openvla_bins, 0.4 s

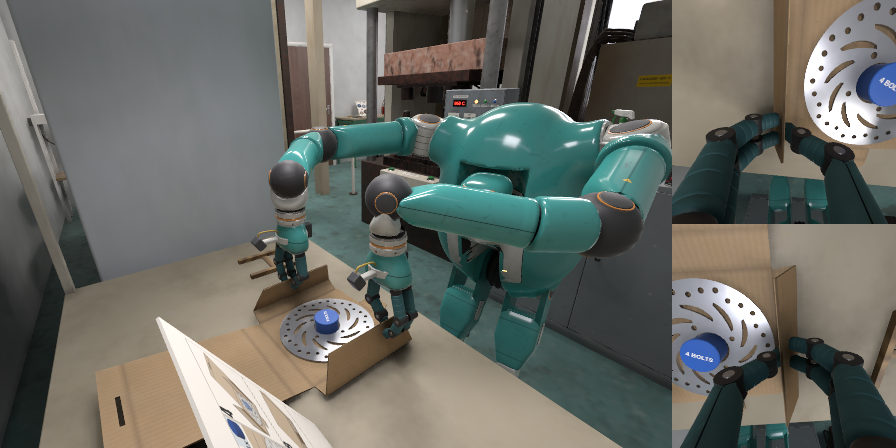R -92 128 726, -1 91 41, -60 -33 72, 0, tips 0 -3 143, 12 12 145, -12 12 145. L 91 179 591, 4 94 34, -59 -25 77, 0, tips 0 4 143, 12 -11 145, -12 -11 145. Base. Camera 447, -3 -93 -37

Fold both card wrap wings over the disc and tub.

133 122 117 129 126 128 0 128 128 128 128 128 128 128 128 128 119 112 134 126 127 126 0 128 128 128 128 128 128 128 128 128 128 128 128
